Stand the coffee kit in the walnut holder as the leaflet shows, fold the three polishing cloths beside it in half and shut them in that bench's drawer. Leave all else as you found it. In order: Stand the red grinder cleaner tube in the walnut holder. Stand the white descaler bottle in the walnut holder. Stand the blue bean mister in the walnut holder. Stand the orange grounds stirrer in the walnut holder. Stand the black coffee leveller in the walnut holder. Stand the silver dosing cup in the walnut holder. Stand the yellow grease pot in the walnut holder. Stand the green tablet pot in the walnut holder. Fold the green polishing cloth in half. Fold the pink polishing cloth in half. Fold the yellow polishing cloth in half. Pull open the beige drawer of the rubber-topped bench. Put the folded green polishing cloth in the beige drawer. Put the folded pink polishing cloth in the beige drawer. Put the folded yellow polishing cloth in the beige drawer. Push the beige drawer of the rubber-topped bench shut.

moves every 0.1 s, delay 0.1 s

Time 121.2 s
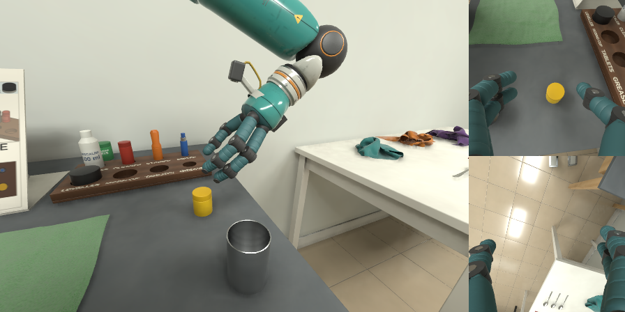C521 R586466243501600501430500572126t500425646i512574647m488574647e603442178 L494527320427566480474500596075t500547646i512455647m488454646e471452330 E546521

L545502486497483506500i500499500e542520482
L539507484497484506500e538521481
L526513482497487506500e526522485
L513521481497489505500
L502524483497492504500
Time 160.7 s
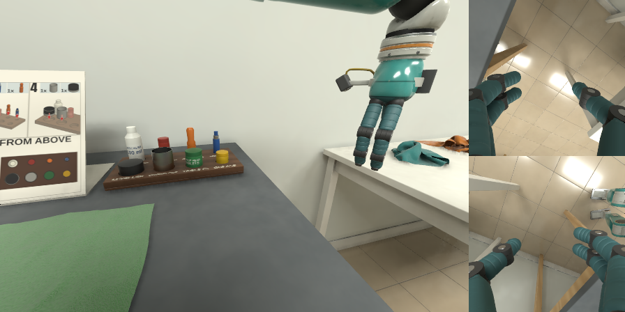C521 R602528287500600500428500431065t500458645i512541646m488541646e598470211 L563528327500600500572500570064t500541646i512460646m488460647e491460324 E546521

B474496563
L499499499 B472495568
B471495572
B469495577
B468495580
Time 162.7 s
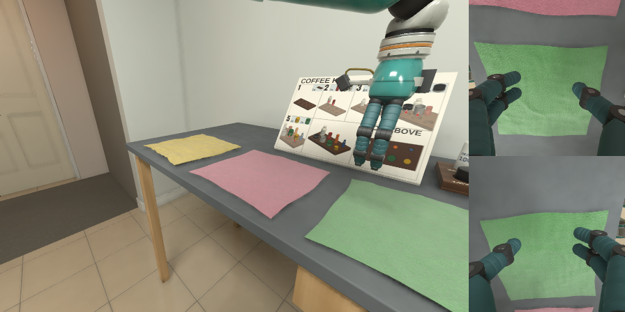C521 R602528287500600500428500431065t500458645i512541646m488541646e598470212 L562528327500600500572500570064t500541646i512460646m488460647e490460324 E546521

B495499514
hold
hold
hold
hold
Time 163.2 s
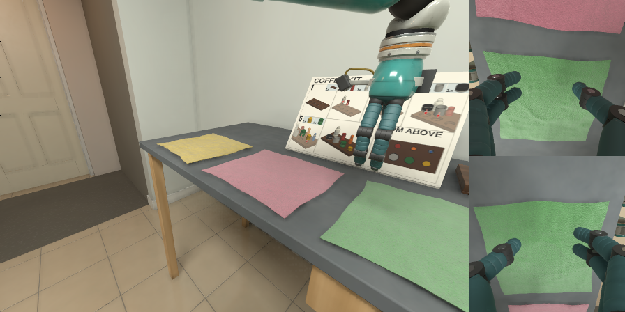C521 R602528287500600500428500431065t500458645i512541646m488541646e597470212 L562528327500600500572500570064t500541646i512460646m488460647e488460324 E546521

hold
hold
E497501
E480505
E450512
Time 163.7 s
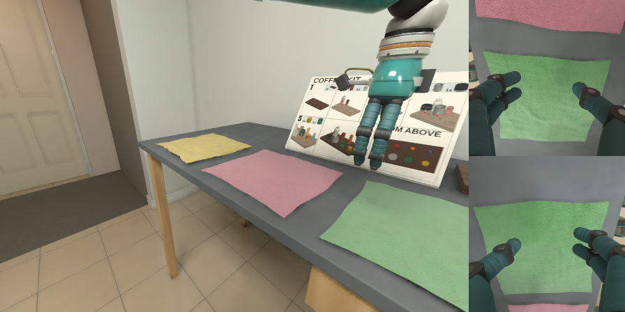C521 R601528288500600500429500430065t500458645i512541646m488541646e597470213 L562528327500600500571500570064t500541646i512460646m488460647e487460324 E545521

E415520
E387526
E375529
E379529
E401524
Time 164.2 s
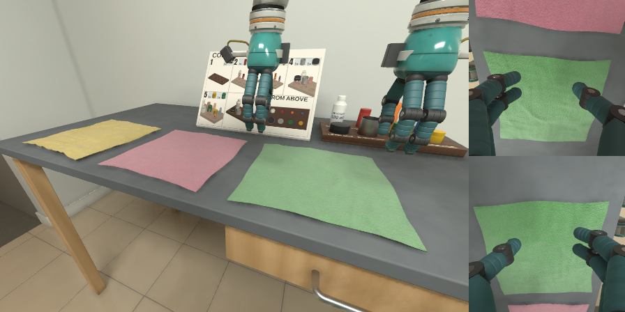C527 R560525329500600500471500404065t500458645i512541646m488541646e593468262 L506525345500600500529500596064t500541646i512460646m488460647e443458306 E517527

E436516
hold
hold
hold
hold
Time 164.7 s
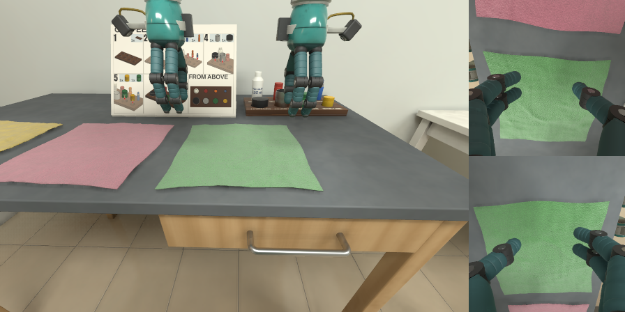C532 R529524342500600500499500400065t500458645i512541646m488541646e579466287 L473523342500600500501500600064t500541646i512460646m488460647e423456287 E500532

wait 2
R500506500 L501506500
R501512501 L501512500
R501519501 L502520500
R501523502 L502525501
R501529502 L503530501
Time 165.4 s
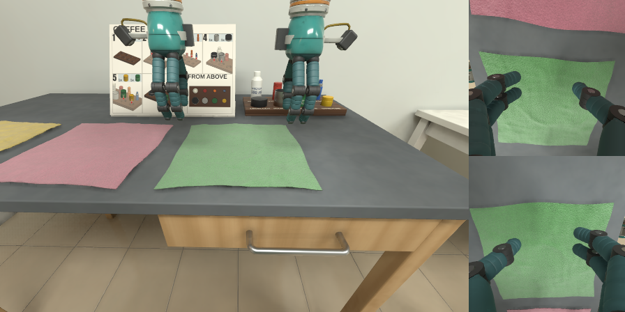C532 R529528343500600500499500400065t500458645i512541646m488541646e579469287 L473528342500600500500500600064t500541646i512460646m488460647e424459287 E500532

R502531503 L504531501
R502528502 L503529500
R501523501 L502525500
R501517501 L501518501
R500512501 L501513500
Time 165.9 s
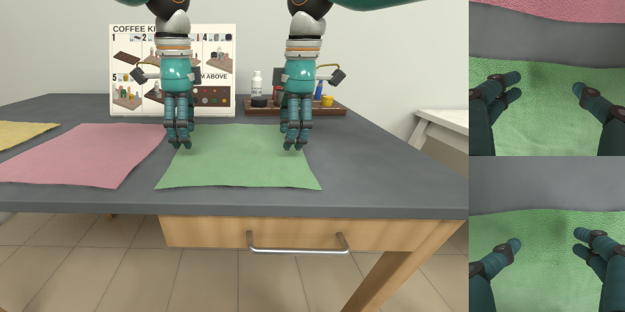C532 R530543344500600500499500400065t500458645i512541646m488541646e578477287 L475543343500600500500500600064t500541646i512460646m488460647e426467288 E500532

hold
R500502500 L501501500
hold
hold
R500501500 L500502500
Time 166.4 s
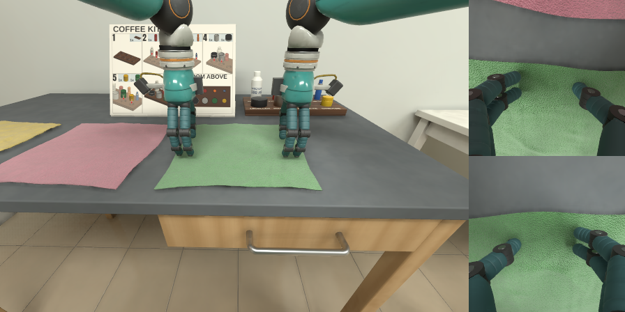C532 R530546344500600500499500400065t500458645i512541646m488541646e577479287 L475547343500600500500500600064t500541646i512460646m488460647e427469288 E500532

R500503500 L500504500
R500504500 L500504500
R500503500 L499503500
hold
R500501500 L500501500
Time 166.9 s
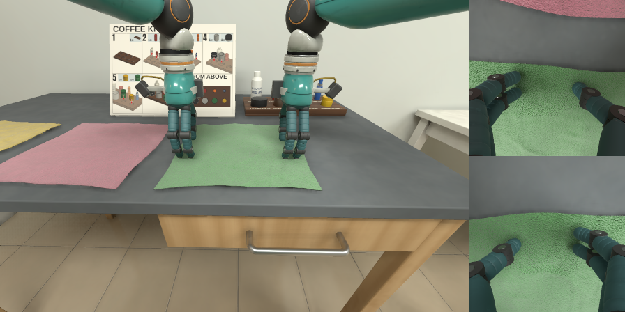C532 R530548344500600500499500400065t500458645i512541646m488541646e577479286 L475548343500600500500500600064t500541646i512460646m488460647e427470288 E500532

hold
hold
R500501500 L500501500
L500502500
hold
hold
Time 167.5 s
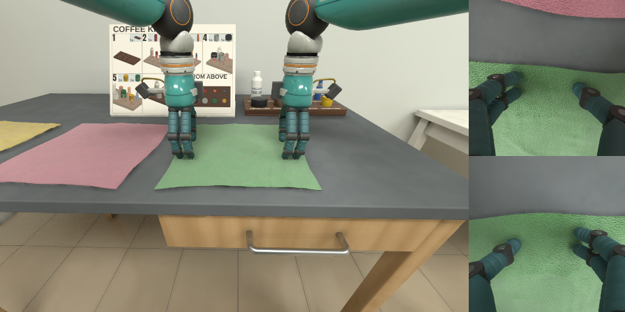C532 R530548344500600500499500400065t500458645i512541646m488541646e577480287 L475549343500600500500500600064t500541646i512460646m488459647e428470288 E500532

R500501500 Li500499500
hold
Rt500503500i500498500m500498500 Lt500498500i500502500m500502500
Rt500510499i500492500m500492500 L500501500t500493499i500505500m500505500
Rt500517498i500487499m500487499 Lt500497500i500502500m500502500
Rt500516497i500486498m500486498 Lt500493499i500507500m500507500
Rt500513497i500486498m500486498 Lt500499500i500501500m500501500
Rt500507499i500491499m500491499 Lt500494499i500505499m500505499
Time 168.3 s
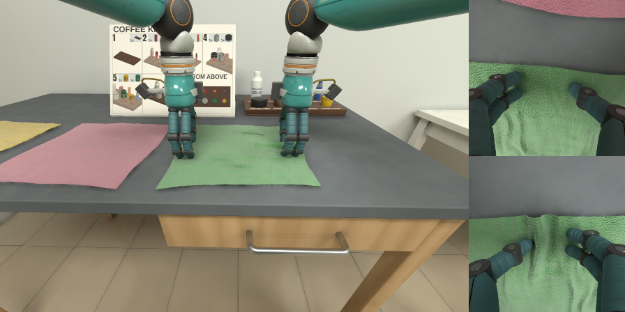C532 R530548344500600499499499400037t500475643i512529645m488529645e577480287 L475549342500600499500501600056t500535645i512462646m488462647e428471288 E500532

Rt500490503i500506502m500506502 Lt500499500i500503500m500503500
Ri500510502m500510502 Li500505500m500505500
Ri500511502m500511502 Lt500497500i500503500m500503500
Ri500508501m500508501 Lt500491498i500507499m500507499
Rt500497500i500506501m500506501 Lt500499500i500501500m500501500
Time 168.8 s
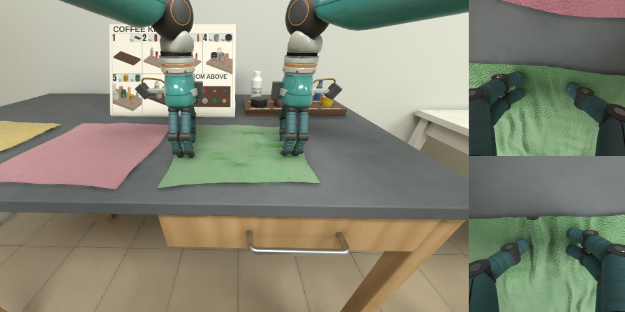C532 R530548344500600500499500400047t500468645i512532646m488532647e577479287 L475549342500600500500500600050t500531645i512465646m488464646e428470288 E500532

Rt500497500i500505501 Lt500504501i500502501m500502501
Rt500501500i500499501m500499500 Lt500503502i500504501m500504501
Rt500508499i500495499m500495499 Lt500497500i500502500m500502500
Rt500517496i500488497m500488497 Lt500499500i500503500m500503500
Rt500522493i500482496m500482496 Lt500495499i500504499m500505499
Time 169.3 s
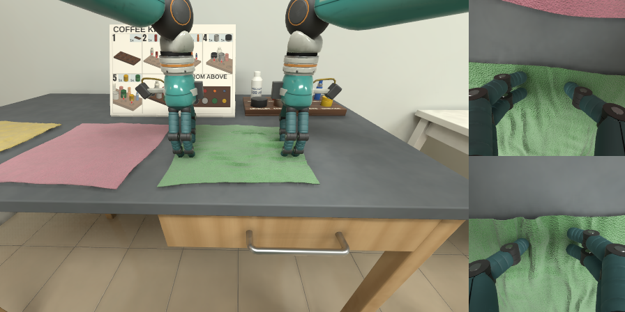C532 R530548344500600499499499400044t500471645i512532646m488531646e577479287 L475549342500600500500500600045t500530645i512467647m488467647e428470288 E500532

Rt500514496i500487498m500487498 Lt500502500i500503500m500504500
Rt500505500i500494500m500494500 Li500504500
Rt500498502i500499501m500500501 Lt500500501i500501500m500501500
Rt500492503i500504501m500504501 Lt500493499i500504499m500505499
Rt500488504i500508502m500508502 Lt500498500i500503500m500504500
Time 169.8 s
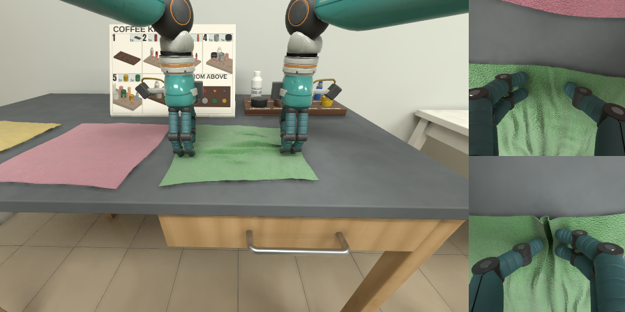C532 R530548344500600500499500400015t500485642i512518645m488518644e577480287 L475549342500600500500500600044t500530646i512469647m488468647e428470288 E500532

Rt500488503i500509502m500509502 Lt500495498i500506499m500506499
Lt500489497i500511498m500511498
R500501500t500494501i500505501 Lt500502500i500502500m500502500
Rt500495501i500504501 Lt500506502m500498501
Ri500505501m500503501 Li500496502
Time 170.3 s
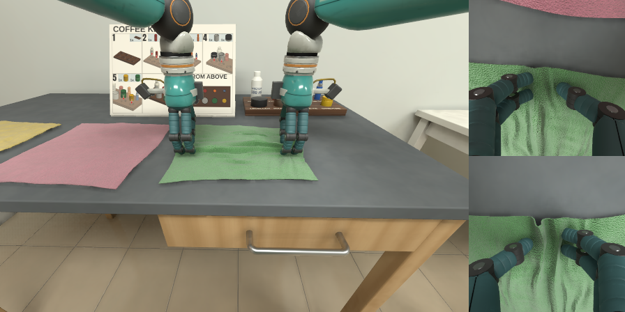C532 R530548344500600500499500400035t500473645i512525646m488526646e577479286 L475549343500600500500500600030t500523644i512476645m488476646e428470288 E500532

Rt500496501 Li500496502
Lm500497500
Rt500503500i500498500m500498500 Lt500498499i500501500m500501500
Rt500511497i500492498m500492498 Lt500493498i500504499m500505499
Rt500518494i500486496m500486496 Lt500497500i500502500m500501500
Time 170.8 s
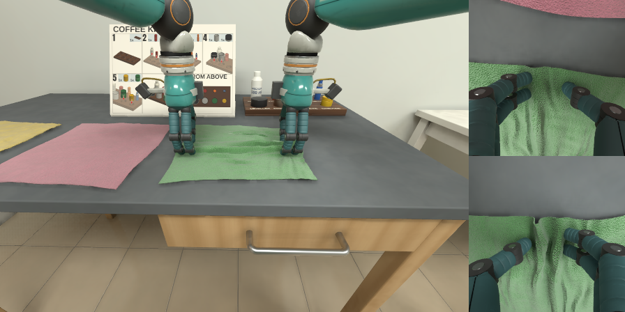C532 R530548344500600500499500400037t500473645i512527646m488526647e577479287 L475549343500600500500500600035t500527645i512475646m488474646e428470288 E500532

Rt500516494i500486496m500486496 Lt500494499i500505499m500505499
Rt500507498i500492499m500493499 Lt500502501i500499501m500500501
Rt500490505i500506503m500506503 Lt500500501i500502501m500502501
Lt500498500i500502500m500501500
Lt500499500i500502500m500502500
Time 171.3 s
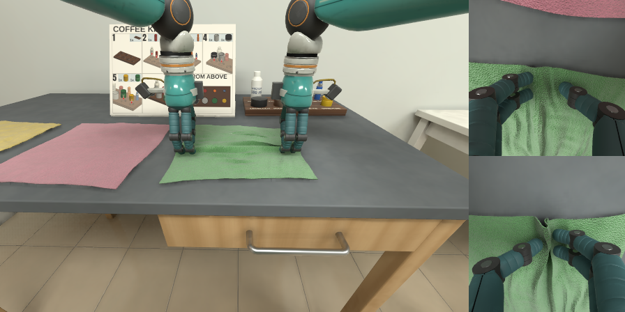C532 R530548344500600500499500400017t500483643i512517645m488517645e577480287 L475549343500600500500500600030t500524645i512476647m488477647e428470288 E500532

Rm500504501
Rt500496501i500503501m500503501
Ri500503501m500503501 Li500502500
Rt500496501m500503501
Ri500503501 Li500503500
R500502500m500503501 L500502500
Rt500497501
Ri500503502 L500502501
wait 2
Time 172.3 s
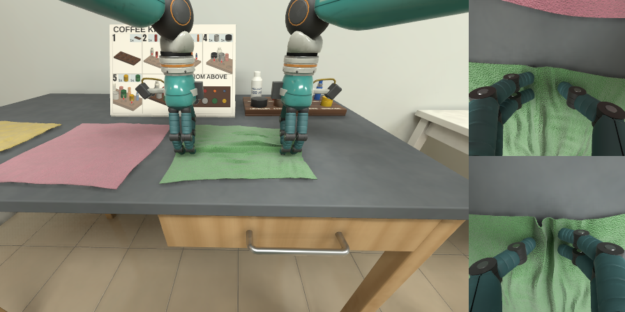C532 R530548344500600500499500400028t500477646i512521647m488522647e577480287 L475549342500600500500500600027t500522645i512477647m488479647e428470288 E500532

Rt500505500i500496500m500496500 Lt500496500i500507499m500505500
Ri500494500m500495500 Li500506500
Rt500506500m500494500 Lt500496500i500501500m500505500
Rt500506500i500494500m500494500 Lt500496501m500505500
Rt500506499i500494499m500493499 Lt500496501m500505500
Rt500506499i500493499m500493499 Lt500495500m500505500
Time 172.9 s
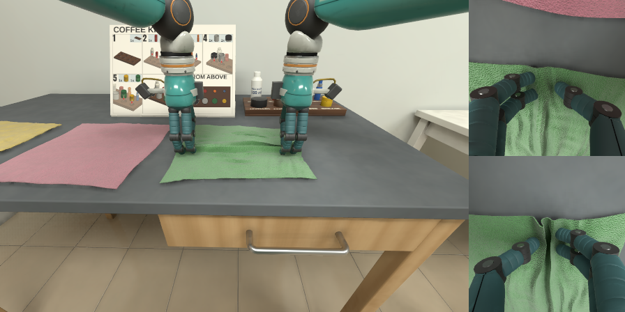C532 R530548344500600499500499400018t500483646i512518647m488519647e577480287 L475549342500600500500500600020t500518645i512478647m488484647e428471289 E500532

Rt500506500i500494499m500498499 Lt500494500m500506500
Ri500495500 Lt500494500m500501500
Rt500505500i500495500 Lt500494500m500501499
Rt500506500i500495500 Lt500494500
Ri500499500m500499500 Lt500494500
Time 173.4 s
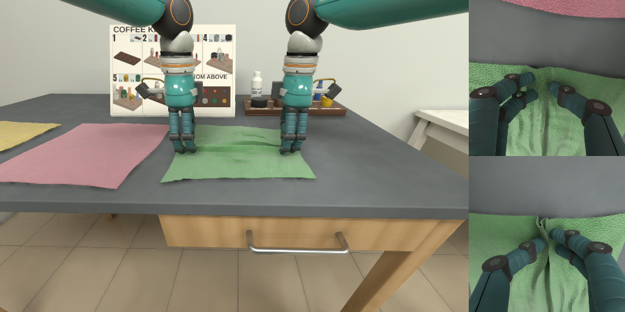C532 R530548344500600499500499400007t500490646i512511647m488517647e577480287 L475549342500600500500500600011t500510646i512478647m488484647e428470289 E500532

Rt500506499i500499499 Lt500494500
Rt500503498i500496498m500498499 Lt500496498i500503499m500502499
Rt500512494i500488496m500491497 Lt500488493i500511497m500510497
Rt500519489i500481492m500485494 Lt500480488i500517495m500517494
Rt500523486i500478490m500482492 Lt500479487i500519494m500518493
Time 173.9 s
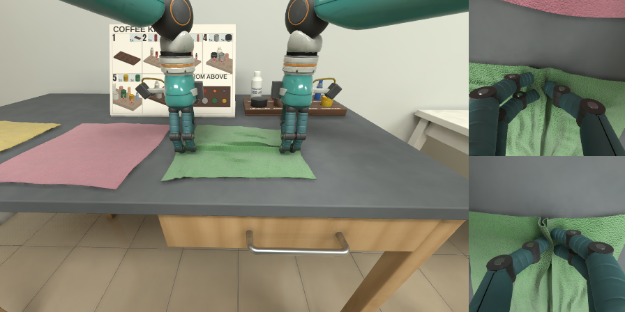C532 R530548344500600500499500400003t500494646i512513647m488516646e577479287 L475549343500600500500500600005t500505646i512479646m488486646e428471288 E500532

hold
Lm500517493
Li500513495
Rm500484493
hold
Lt500484489i500512495m500515493
L500498501t500498496i500504498m500505497
L500497501t500520502i500491501m500489500
L500496501t500527503i500483502m500480501
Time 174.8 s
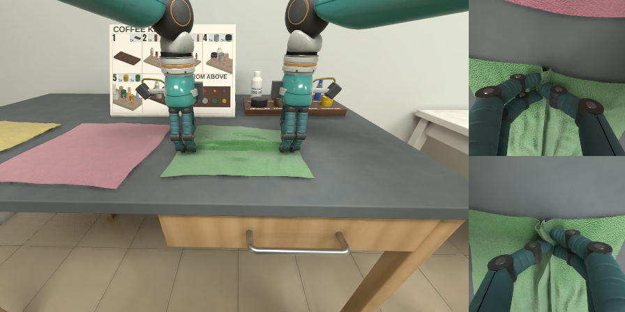C532 R530548344500600500500500400000t500497644i512511647m488513645e577479287 L475549343500600500500500600000t500500643i512487644m488489645e428470288 E500532

L500497502499500500500t500527503i500482502m500479502
L500498503t500518501i500489501m500488501
L501500503t500509500
L501501503
L501500503499500500500t500501500
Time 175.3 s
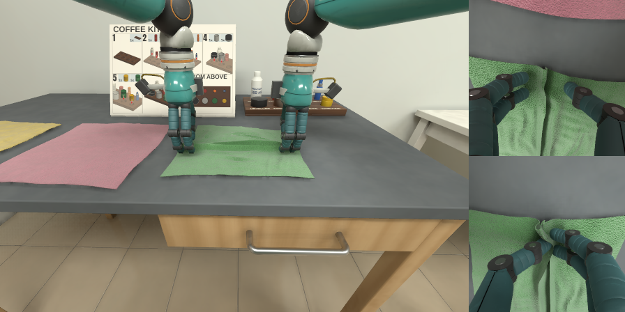C532 R530548344500600500499500400000t500497644i512512647m488513645e577479287 L475547344500600499500501600045t500531645i512469646m488469647e429470289 E500532

L501500503
L501500504
L500501504
L500501503499500500500
L500501503
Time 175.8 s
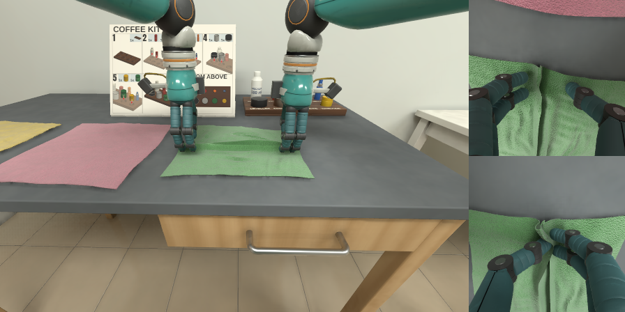C532 R530548344500600500499500400000t500497644i512512647m488513645e577479287 L476547345500600499500501600046t500532645i512469646m488469647e431471289 E500532

L501501503
L501502503
L500503502
L500504501
L500504501
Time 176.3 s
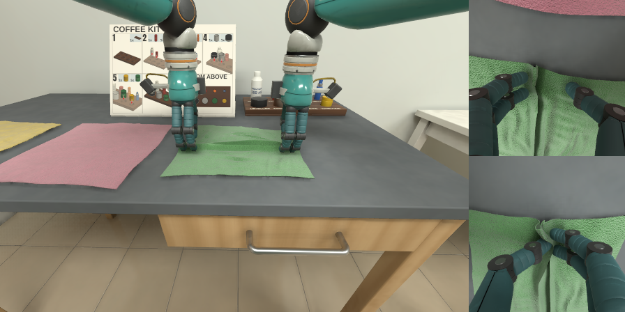C532 R530548344500600500499500400000t500497644i512511647m488513645e577479287 L476548346500600498500502600046t500532645i512469646m488469647e433472289 E500532

L500504501
L500503500
L500502500
hold
hold
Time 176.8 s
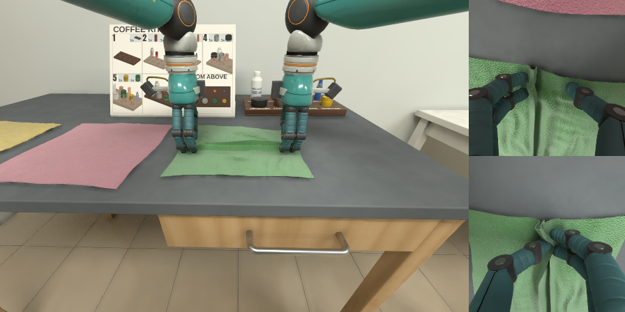C532 R530548344500600500499500400000t500497644i512511647m488513645e577479287 L476549347500600498500502600046t500532645i512469646m488469647e433472289 E500532

Lt500495500i500504500m500505500
hold
Li500504500m500505500
Lt500495500i500504500m500505500
Lt500495500i500504500m500505500
Lt500495500i500504500m500505500
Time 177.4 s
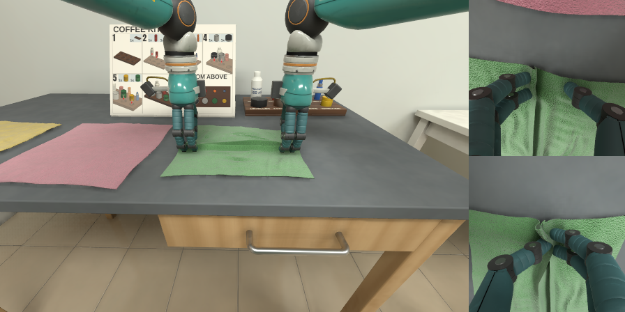C532 R530548344500600499499499400000t500497644i512511647m488513645e577479287 L476549347500600498500502600038t500530646i512474646m488476647e433472289 E500532

Lt500494500i500504500m500505500
Li500504500m500505500
Lt500494499i500504500m500505500
Lt500493499i500504500m500505500
Li500504500m500505500
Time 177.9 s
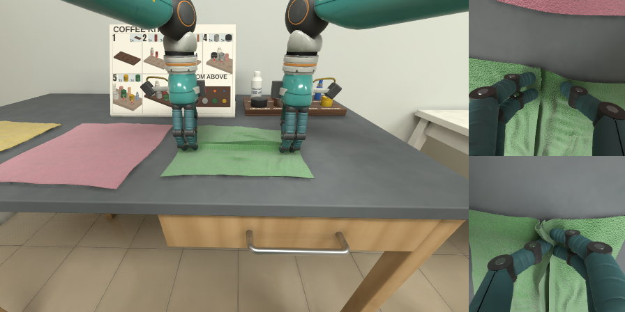C532 R530548344500600499499499400000t500497644i512511647m488513645e577479287 L476549347500600498500502600027t500524646i512479646m488482647e433472289 E500532

Lt500495500i500505500m500505500
Lt500495500i500505500m500506500
Lt500495500i500505500m500506499
Lt500495500i500505500m500502499
Lt500495500i500505500
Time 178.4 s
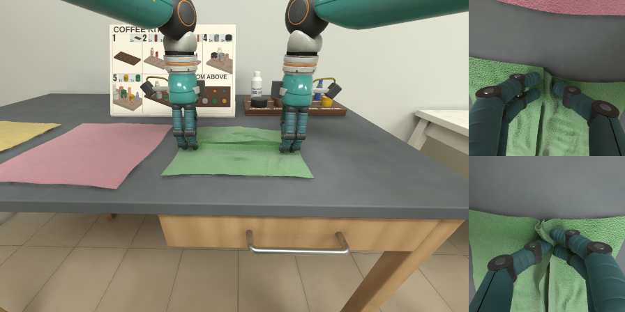C532 R530548344500600500499500400000t500497644i512511647m488513645e577479287 L476549346500600497500503600014t500516645i512485647m488485647e433472289 E500532

Lt500495500i500506500
Lt500495500i500501500
L500502502500500500500t500495500
Lt500495500
Lt500495500i500501499
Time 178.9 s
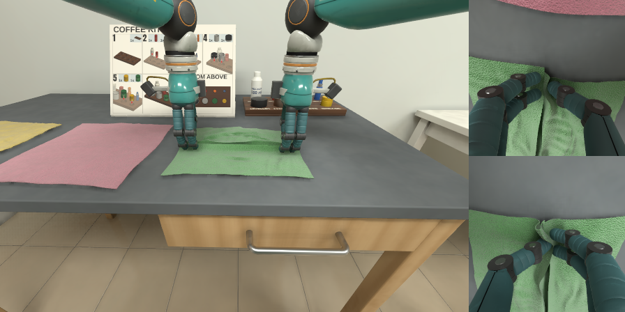C532 R530548344500600500499500400000t500497644i512511647m488513645e577479287 L476549346500600497500503600007t500509646i512484647m488486646e434472289 E500532

Lt500495500
L500502501t500494499
Lt500494497i500506498m500505499
Lt500485491i500514495m500512495
Lt500478486i500520492m500519492
Li500520492m500519492
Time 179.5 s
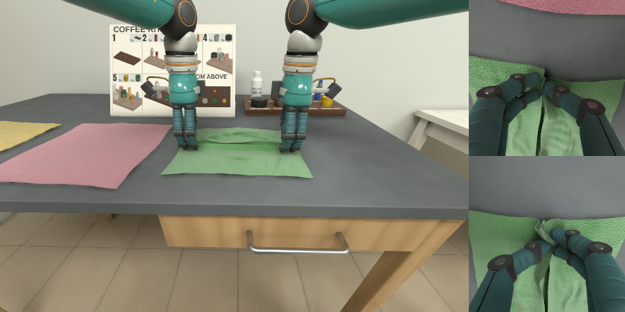C532 R530548344500600500499500400000t500497644i512511647m488513645e577479287 L476549346500600497500503600000t500503645i512486646m488486646e434472289 E500532

Li500519492
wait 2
R501499501 L500497502
R501494501 L500492501
R500488501 L500487500
R500484500 L499483499
R500481497 L499479496
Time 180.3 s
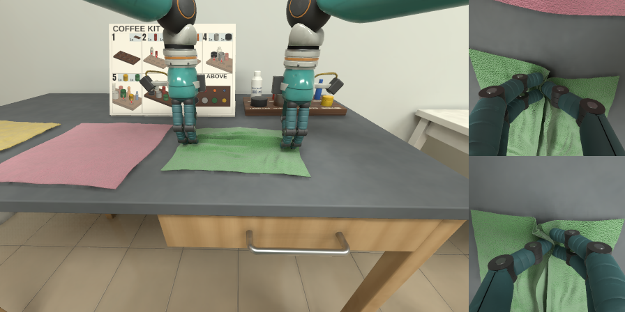C532 R530545344500600500499500400000t500498644i512511647m488512645e578478287 L476546346500600497500503600000t500502644i512488646m488489646e433470289 E500532

R500478496 L500477494
R500474495 L499474492500501500500
R499471493 L499471491501501500500
R500470493500501500500 L499470490
R500471494 L499471490
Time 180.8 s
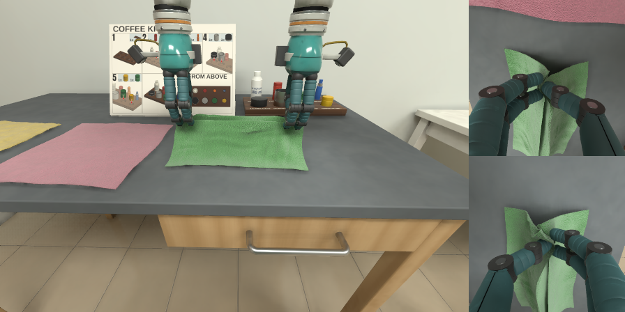C532 R530531342500600500499500400000t500498644i512511647m488512645e581472286 L475532343500600499501501600000t500502644i512488646m488489646e427462288 E500532

R500474494 L499475491500501500500
R500476495e502485499 L500477492
R500481496e502487499 L500481493500500500500
R500485496 L500484495
R500491497 L499490496500500500500
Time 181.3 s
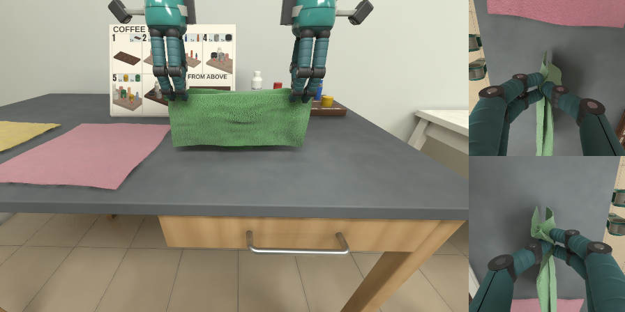C532 R530517339500600501499501400000t500498644i512511647m488512645e583464286 L475518338500600500502500600000t500502644i512488646m488489646e422453286 E500532

R500492499 L499492498
L500496499
hold
R500500500
hold
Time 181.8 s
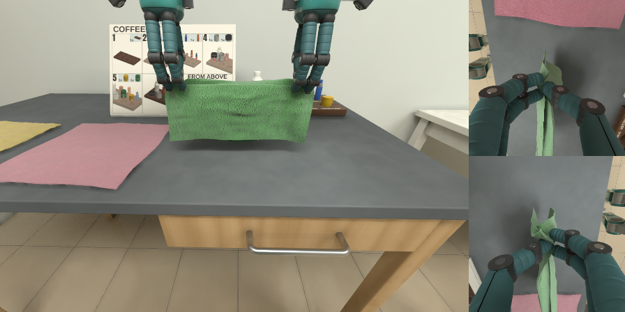C532 R530514338500600500499500400000t500498644i512511647m488512645e583462286 L475515337500600500502500600000t500502644i512488646m488489646e421451286 E500532

hold
hold
hold
hold
hold
